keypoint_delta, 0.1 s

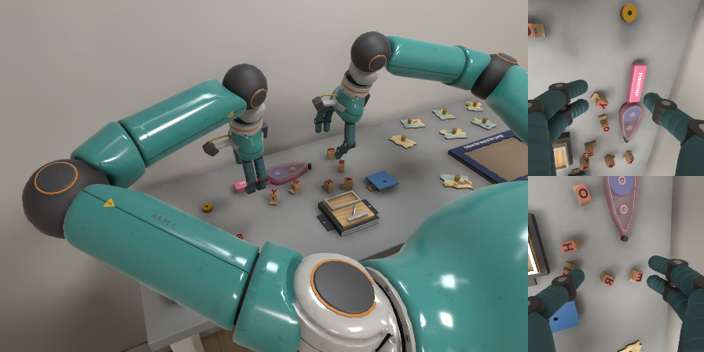R 132 460 717, -22 95 23, -32 -29 90, 67, tips 0 -43 146, 12 42 146, -12 42 146. L -64 459 605, -9 95 30, -39 -31 87, 59, tips 0 39 145, 12 -38 147, -12 -38 147. Base. Camera 573, -4 62 79, 100 6 0

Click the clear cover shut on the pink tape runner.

done
